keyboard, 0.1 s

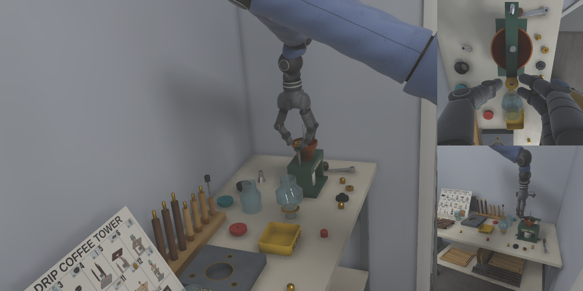R 181 630 1526, 1 100 0, 87 -1 -49, 29, tips 0 -26 177, 15 26 178, -15 25 178. Base. Camera 1620, -5 37 93, 99 13 0

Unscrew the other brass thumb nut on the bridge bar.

> f1 e11 x6 thumb 0 5 0 index 0 -4 0 middle 0 -4 0
